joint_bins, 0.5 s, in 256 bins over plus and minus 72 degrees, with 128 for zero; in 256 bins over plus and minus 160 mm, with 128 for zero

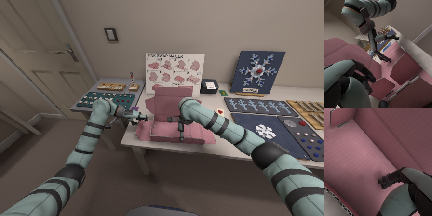R joints 64 28 -49 94 93 -123 104, 487 -50 36, -45 -2 -89, 89 3 -45, 81, tips 14 -7 102, 18 88 104, 4 88 105. L joints 36 27 1 90 113 -104 -26, 522 166 61, 8 -36 -93, -18 91 -37, 24, tips 13 -16 89, 13 -68 92, 5 -36 63. Torso joints 193. Base. Camera 174 9 535, 71 8 -70, 10 -99 -2

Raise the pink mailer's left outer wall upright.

128 128 128 129 128 128 128 254 128 128 128 128 128 128 128 128 127 124 132 135 118 142 123 111 88 127 130 129 128 128 128 128 128 128 128 128 128 128
